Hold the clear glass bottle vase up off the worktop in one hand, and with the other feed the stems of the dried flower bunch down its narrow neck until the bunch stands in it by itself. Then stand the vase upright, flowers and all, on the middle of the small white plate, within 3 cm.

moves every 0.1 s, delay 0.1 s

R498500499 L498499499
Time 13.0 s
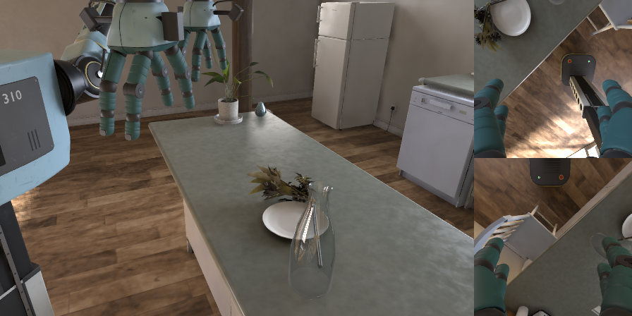C525 R471533362500600500539500592112t519434631i519566631m481566631r481434631e412493314 L481534440500600500460500408112t519566631i519434631m481434631r481566631e427495492

R498501499 L498501499
R498504499e501505501 L498504499e501504500
R498509499e501510501 L498509500e501510500
R498515499e501517501 L498515500e501516499
R498521499e501522501 L498520500e500522499
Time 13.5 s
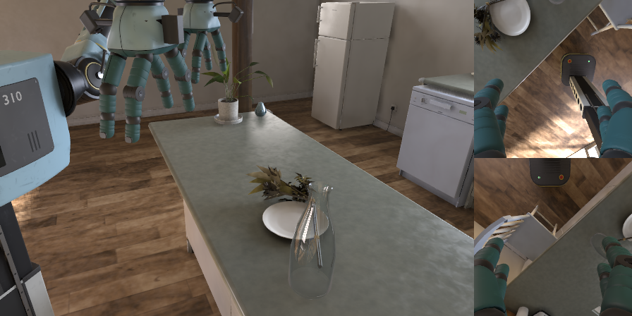C525 R471535362500600500539500592112t519434631i519566631m481566631r481434631e412494314 L481536440500600500460500408112t519566631i519434631m481434631r481566631e427496492

R498526500e501527500 L498526499e501526500
R498531499e501529499 L498531499e501529501
R498533499e501530499 L498533499e502530501
R498533499e501530499 L499532499e501530501
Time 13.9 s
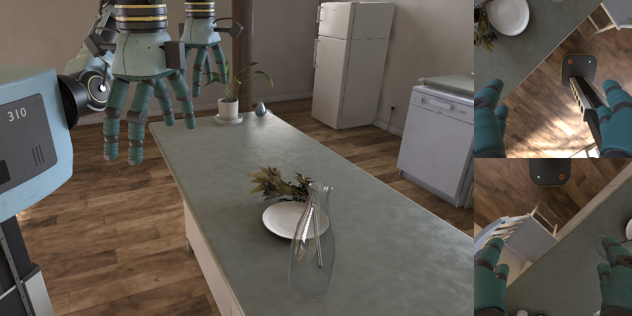C525 R471543362500600500539500592112t519434631i519566631m481566631r481434631e412502314 L481544440500600500460500408112t519566631i519434631m481434631r481566631e427504492

R498530499e501530500 L499529499e501529500
R498528499e501529501 L498528499e501528500
R498527499e501529501 L498527499e500528500
R498528500e501529501 L498528500e500528500
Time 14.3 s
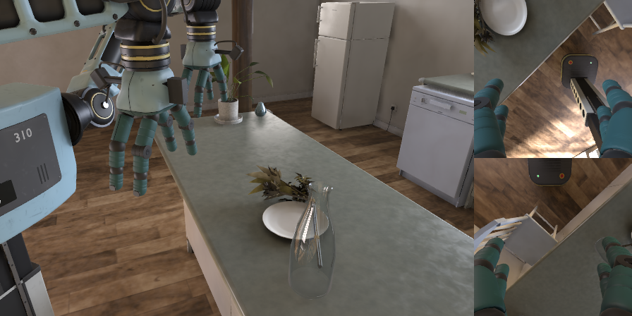C525 R471553362500600500539500592112t519434631i519566631m481566631r481434631e412512314 L481554440500600500460500408112t519566631i519434631m481434631r481566631e427514493

R498527500e501529501 L498527500e500528499
R499527500e501529501 L498527500e501528500
R499526499e501528501 L498526499e501527499
R498527499e501528500 L498527499e501527500
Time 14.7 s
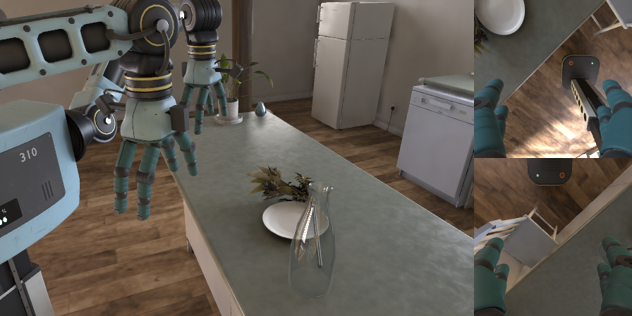C525 R471562362500600500539500592112t519434631i519566631m481566631r481434631e412521314 L481563440500600500460500408112t519566631i519434631m481434631r481566631e427523493

R498527499e500527500 L498526499e501527499
R498526499e500527501 L498526499e501527499
R498526499e500528501 L499526499e501527499
R498527499e501529501 L499527500e501528499
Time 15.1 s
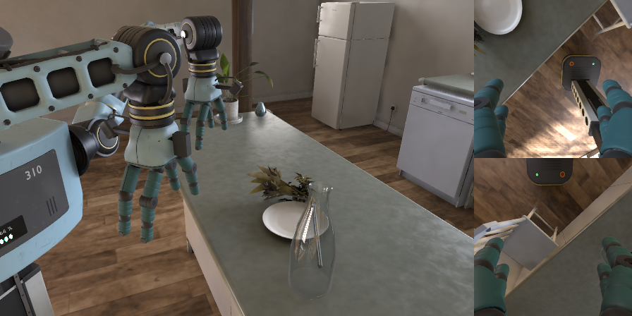C525 R471571362500600500539500592112t519434631i519566631m481566631r481434631e412530314 L481572440500600500460500408112t519566631i519434631m481434631r481566631e427532493

R498529500e501530500 L499528500e501529500
R499529499e501529500 L498528500e501529500
R499527499e501528501 L498527499e500527500
R498526499e500527501 L498526499e500527499
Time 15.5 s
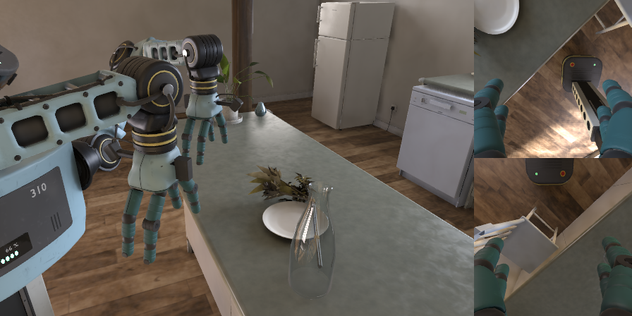C525 R471581362500600500539500592112t519434631i519566631m481566631r481434631e412539314 L481582440500600500460500408112t519566631i519434631m481434631r481566631e427542493

R498526500e500528501 L498527499e500527499
R498528500e501529500 L498527499e501528500
R498527500e501528500 L498527500e501527500
R499525499e501527501 L499525500e501526499
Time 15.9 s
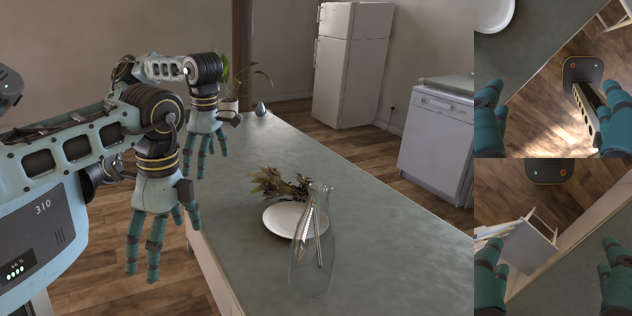C525 R471589362500600500539500592112t519434631i519566631m481566631r481434631e412548314 L481591440500600500460500408112t519566631i519434631m481434631r481566631e427551493

R499521499e500526502 L499521500e500525498
R498516499e500522503 L499516499e500521497
R498510500 L498510499e500514498
hold
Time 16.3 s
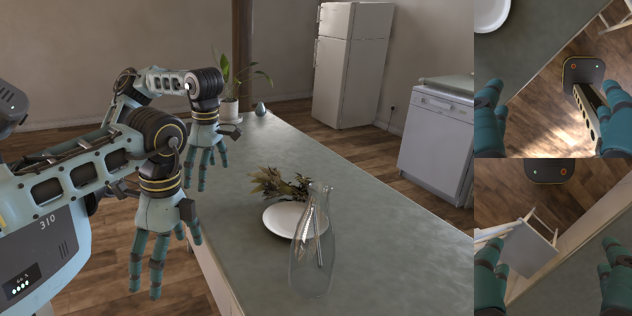C525 R471597361500600500539500592112t519434631i519566631m481566631r481434631e412557314 L481598440500600500460500408112t519566631i519434631m481434631r481566631e427559492

hold
hold
R500502501500499498500 L502499502500498499500t500495500i500505500m500505500r500495500
R502504503500498496500 L506499504499495499500t500488500i500512500m500512500r500488500
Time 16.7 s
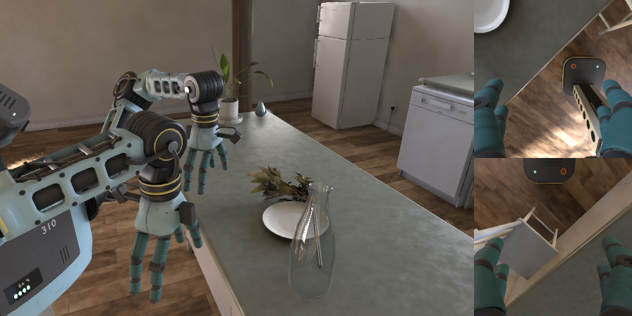C525 R471598362500600500539500592112t519434631i519566631m481566631r481434631e412558315 L481599440500600500460500408112t519566631i519434631m481434631r481566631e427560492

R505507507500497491500 L513499509498490498500t500488500i500512500m500512500r500488500
R508511511500495487500 L520499514498486498500t500489500i500511500m500511500r500489500
R512514515500494483500 L527498519497481497500t500489500i500511500m500511500r500489500
R515516517500492480500 L532498523497478497500t500489500i500511500m500511500r500489500
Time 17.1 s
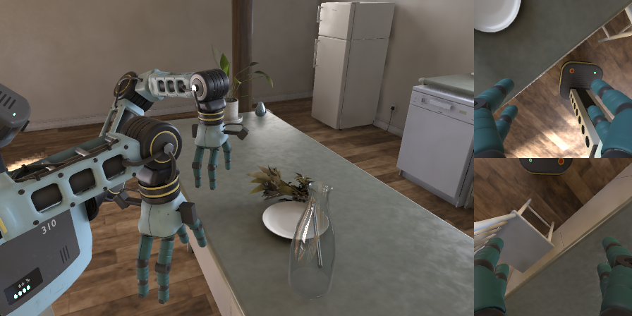C525 R473601364510600500536497593112t519434631i519566631m481566631r481434631e412558314 L486599443501600498471498404088t519551631i519448631m481448631r481553631e427561492

R516517518501492478500e495497496 L535499524496476496500t500489500i500511500m500511500r500489500
R517517519501491478500e495496496 L536500525496475496500t500489500i500511500m500511500r500489500
R517517519501491477500e495496498 L537501525496475495500t500489500i500511500m500511500r500489500
R517517519500491477500 L537501525497475495500t500489500i500511500m500511500r500489500
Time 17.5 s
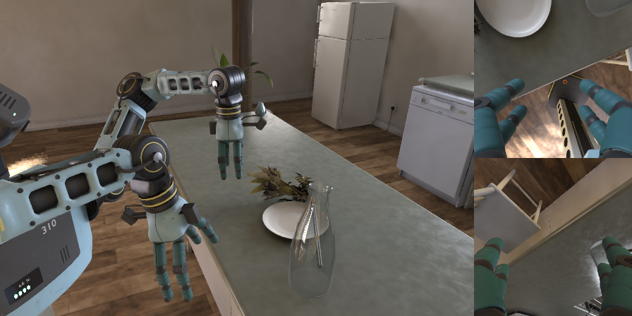C525 R480606370533595502525490596112t519434631i519566631m481566631r481434631e410557313 L498599451506600494497494400061t519537631i519460631m481460631r481540631e429561492

R518517518500491477500 L537503524497475495500t500495500i500510500m500510500r500490500
R518517518501491478500 L537504524497475496500t500496500i500505500m500505500r500495500
R519517518501491478500 L537506524496475496500t500496499i500504499m500504499r500496499
R519517518501491477500 L537507523496475495500t500489498i500514497m500514497r500486497
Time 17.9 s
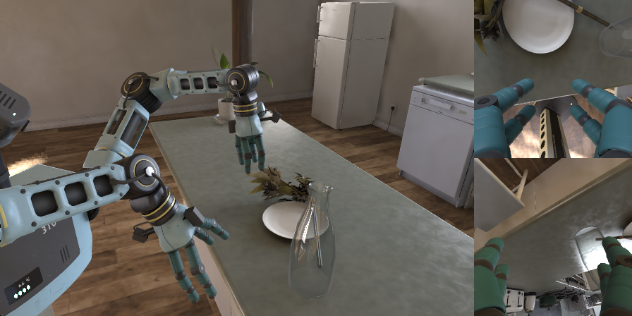C525 R487612377555583506513485598112t519434631i519566631m481566631r481434631e410556313 L510600459512599492525490404043t519529631i519470632m481470632r481530632e433561490

R520516518500491477500e501495515 L536509523496475495500t500499500i500502500m500502500r500498500
R520515518500491477500 L536511522496474495500t500503500
R520515518500491477500 L536513521496474495500t500505501i500495501m500495501r500505501
R521515517500491478500 L536515520496474495500
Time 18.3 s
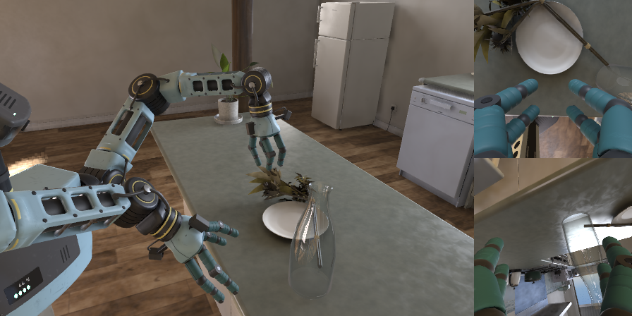C525 R495617383573567512499484599112t519434631i519566631m481566631r481434631e410555317 L523603467518598491550483415036t519527631i519474631m481474631r481526631e438561488

R522515517500490478500 L535518519497475495500
R522515516500490478500 L534521518497475495500
R523514517501490477500 L533524516497475495500
R524513516501491477500e529536501 L532526515496475495500
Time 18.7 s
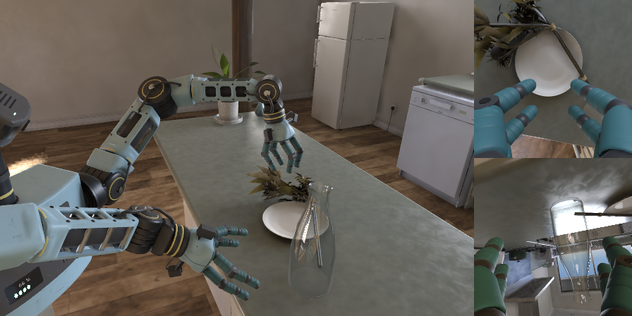C525 R503622388585548520485486598112t519434631i519566631m481566631r481434631e415559322 L535609473524597494571478434039t519528631i519472631m481472631r481528631e445563486

R525512516501491476500e529540502 L530529513496475495500
R525511515501491476500 L527531511496475495500
R526510515501491477500 L525534509496475495500
R525509513501491477500 L522535506496475496500
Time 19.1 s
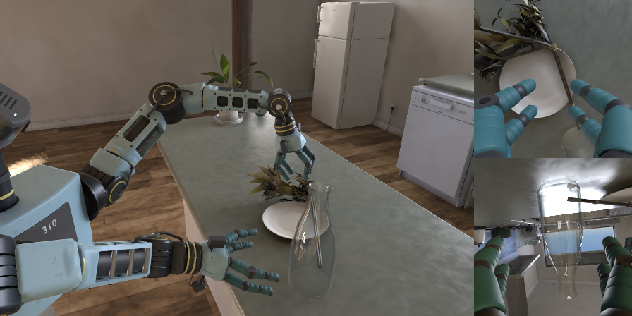C525 R512625394592525529472491596112t519434631i519566631m481566631r481434631e424570322 L545619478530595497586472457039t519528631i519472631m481472631r481528631e451566483

R523508512501492480500 L518533504496478496500
R519507509500493482500 L514528503497481496500
R513505506500495487500e511534500 L509520501498487497500
R508503503500497491500e508527499 L504513500499491498500
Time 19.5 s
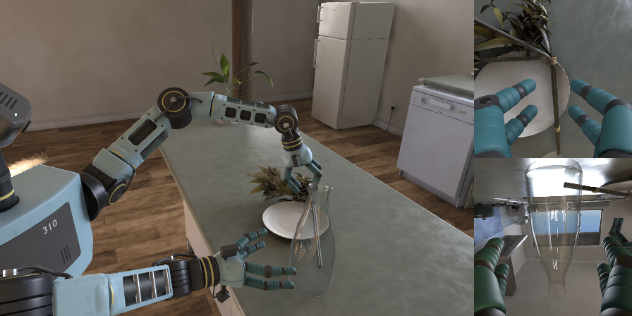C525 R519628398593506537463498593112t519434631i519566631m481566631r481434631e431584323 L552630480534594501592467480039t519528631i519472631m481472631r481528631e456569481

Re505518498 L501506499
hold
hold
hold
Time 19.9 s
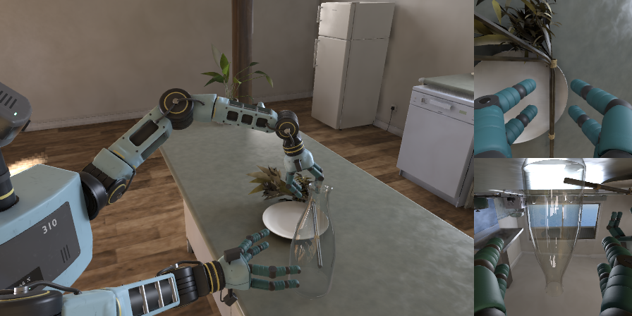C525 R521628399592500539461500592112t519434631i519566631m481566631r481434631e432590322 L553632480535594502593466486039t519528631i519472631m481472631r481528631e458569480

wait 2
R498498499
L497498499
R498498499
hold
R498499499
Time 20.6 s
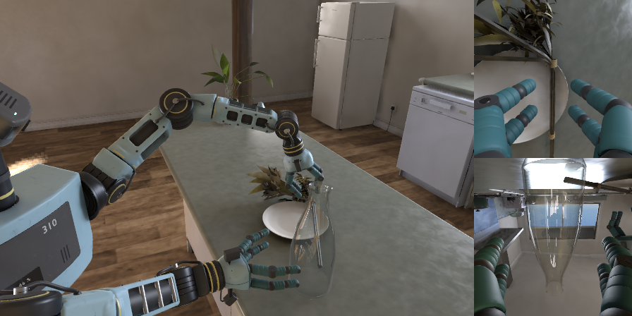C525 R521628399592500539461500592112t519434631i519566631m481566631r481434631e432590322 L553632480535594502593466486039t519528631i519472631m481472631r481528631e457569480

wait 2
R502498501 L499502499t500495500i500505500m500505500r500495500
R507497503 L500506499
R515496508 L503513498t500495500i500505500m500505500r500495500
R523495511e506517516 L505519498t500497499i500504499m500504499r500496499
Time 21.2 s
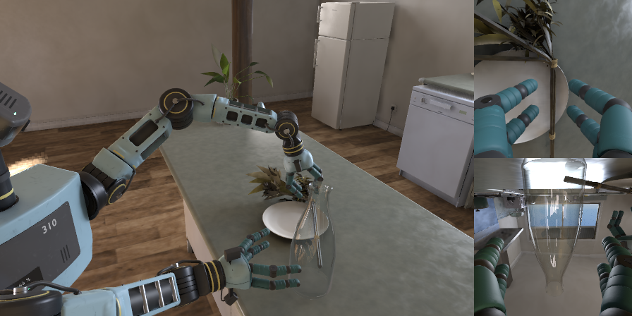C525 R522628399592500539461500592112t519434631i519566631m481566631r481434631e432590323 L553633480535594502593466486033t519524631i519475631m481475631r481525631e458569480

R531495515e506525519 L508524498t500490497i500514496m500514496r500486496
R535495516e507535522 L508527498t500496499i500506499m500506499r500494499
R535497516e505535527 L508525498t500491498i500514496m500514496r500486496
R532498513t500505500i500495500m500495500r500505500e504535529 L506522499t500504502i500494502m500494502r500506502
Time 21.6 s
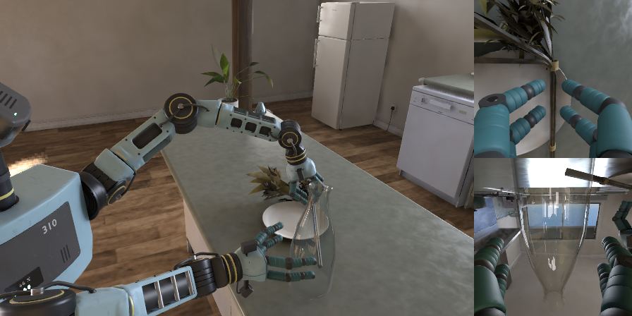C525 R531626404592500539461500592112t519434631i519566631m481566631r481434631e434597328 L556640479534594502593466486016t519517629i519485629m481485629r481515629e461573479

R525499510e501526528 L504516499
R517499507t500505500 L503512500e508509496
R509499504t500504500i500496500m500496500r500504500 L501507499e506506497
R504499502t500505500i500496500m500496500r500504500 L500503499t500501500e505503497
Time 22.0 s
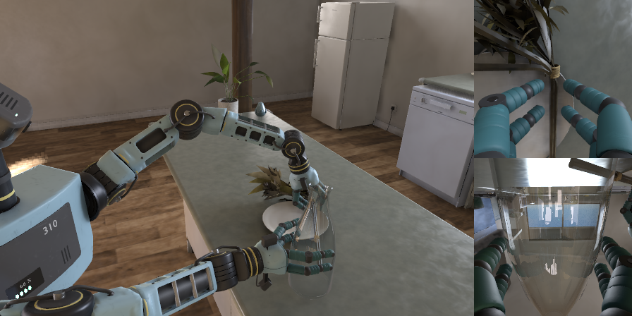C525 R541626408592500539461500592106t519439631i519561631m481561631r481439631e435606336 L558647479534594502593466486023t519520631i519481631m481481631r481519631e464577477

R501500500t500504500i500496500m500496500r500504500 Le503503498
Rt500499500i500501500m500496500r500504500
Ri500501500m500496500r500504500
Rm500496499r500504499
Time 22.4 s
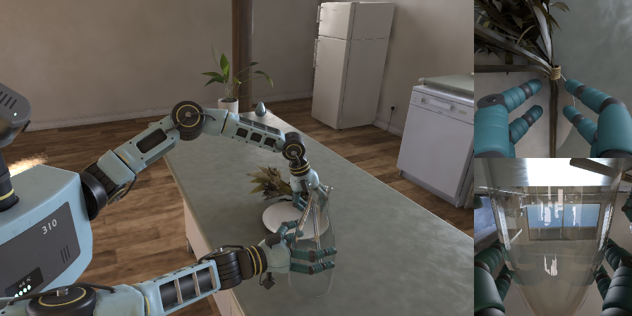C525 R543626408592500539461500592101t519442631i519560631m481556631r481444631e435607339 L558648479535594502593466486025t519521631i519479631m481479631r481521631e465577477

Rm500496499r500504499
Rm500496500r500504500
Rm500494500r500506500
R498498499m500499500r500506500
Rt500505501i500492502m500493501r500507501
Rt500514503i500478504m500478501r500521501
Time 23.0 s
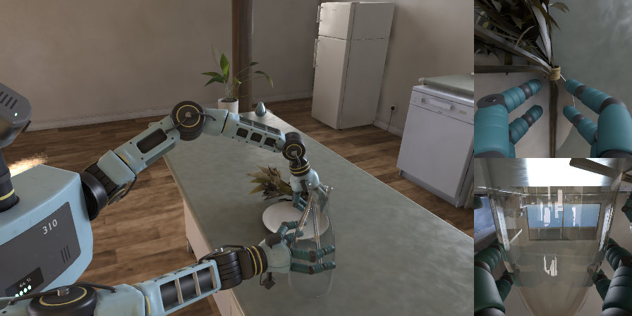C525 R543626408592500539461500592104t519440631i519561631m481552631r481449631e435607339 L559648479535594502593466486025t519521631i519479631m481479631r481521631e465577477

R497498499t500523502i500464502m500464498r500534498 L498499500
Rt500524502i500461501m500461496r500539496
Rr500538495
hold
hold
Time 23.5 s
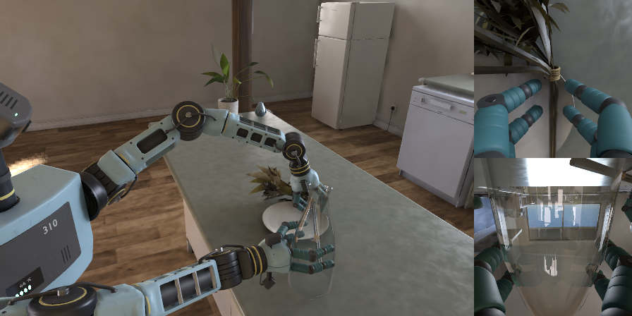C525 R543626408592500539461500592097t519444632i519557632m481550631r481451631e435607339 L559648479535594502593466486025t519521631i519479631m481479631r481521631e465577477

Lt500495500i500505500m500505500r500495500
hold
Lt500495500i500505500m500505500r500495500
Lt500495500i500505500m500505500r500495500
Lt500495500i500505500m500505500r500495500
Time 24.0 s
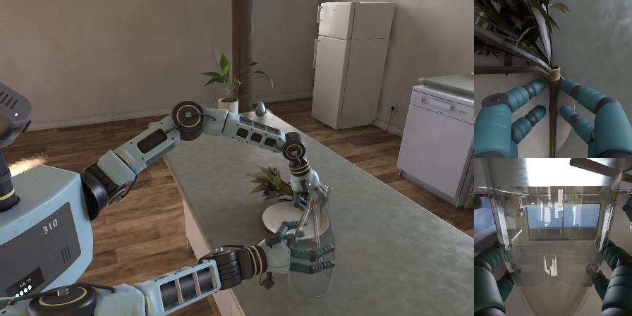C525 R543626408592500539461500592097t519444632i519557632m481550631r481451631e435607339 L559648479535594502593466486015t519516631i519484631m481484631r481516631e465577477

Lt500495500i500505500m500505500r500495500
Lt500500499i500501500m500500499r500498500
L498499499t500495497i500508497m500508497r500493497
Lt500490495i500515493m500515493r500486493
Lt500486494i500520490m500520490r500481490
Lm500519491r500482491
hold
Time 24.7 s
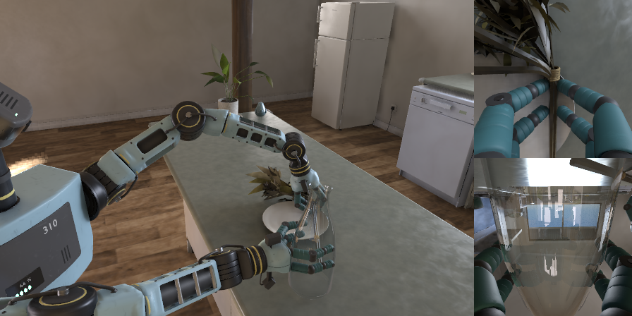C525 R543626408592500539461500592097t519444632i519557632m481550631r481451631e435607339 L559648479535594502593466486008t519512630i519488631m481487630r481512630e465577477

Lt500488495
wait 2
R498496499 L498495501
R498492499 L498491504
R498486499501500499500 L499482509
R497480499502500499500 L499474514
R496475498504500498500 L499463518501501499500
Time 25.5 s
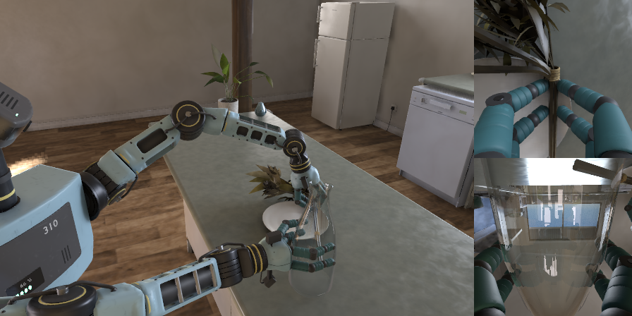C525 R543624408592500539461500592097t519444632i519557632m481550631r481451631e435606338 L559645481535594502593466486008t519512630i519487631m481487630r481512630e464577477

R496471497505500498500 L499453519502503498500
R495471495505500498500 L499444516503506495500
R493472494505500498500 L497439510505509492500
R491474492505500497500 L496434503507512489500
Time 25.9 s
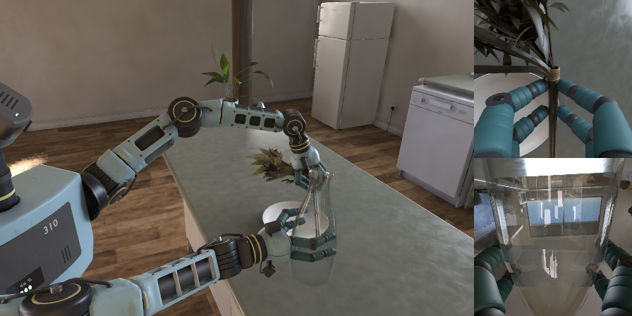C525 R542616408592497539461496592097t519444632i519557632m481550631r481451631e435603336 L560630487538593502591463481008t519512630i519487631m481487630r481512630e462575478

R489477489506500497500 L494431497509515486500
R486480487506500497500 L494429492510516485500
R485484485506500498500e498494479 L493429489511517485500
R486488486505500498500e497494481 L493429487511517485500
